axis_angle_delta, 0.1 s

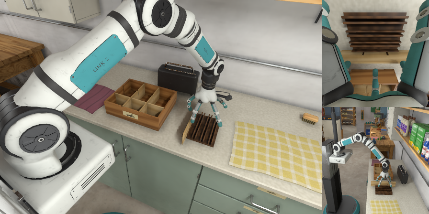R 664 -190 113, 0 0 -100, -70 72 0, 158, tips 0 -119 127, 112 -37 129, 49 68 147, -35 48 147, -79 -26 147. Base. Camera -35 -370 717, 66 39 -64, 53 -85 2

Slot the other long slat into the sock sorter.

position: 0.0 0.2 -1.5; thumb: 0.0 0.0 0.0; index: 0.0 0.0 0.0; middle: 0.0 0.0 0.0; ring: 0.0 0.1 0.0; little: 0.0 0.0 0.0
base: 0.0 0.0 0.0
